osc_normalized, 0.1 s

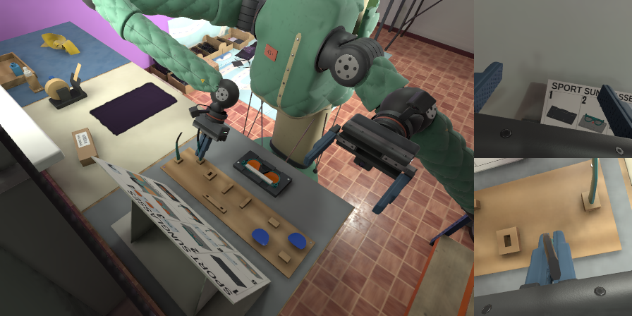R 576 56 49, 57 7 -82, 8 -100 -2, 4. L 625 496 394, 100 2 -9, 2 -100 0, 110. Camera 923 553 719, -48 -45 -75, -72 69 5

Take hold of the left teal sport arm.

[0.001, 0.000, 0.021, 0.000, 0.000, 0.000, 1.00, 0.000, 0.000, 0.000, 0.000, 0.000, 0.000, -1.00]
